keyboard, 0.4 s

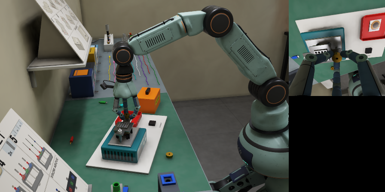R -90 527 965, -1 100 1, 77 0 64, 21, tips 0 -18 146, 16 10 146, -16 9 146. Base. Camera 1469, -2 42 91, 100 4 0

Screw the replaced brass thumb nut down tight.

> q4 z12 thumb 0 -13 3 index 13 6 3 middle -14 8 4
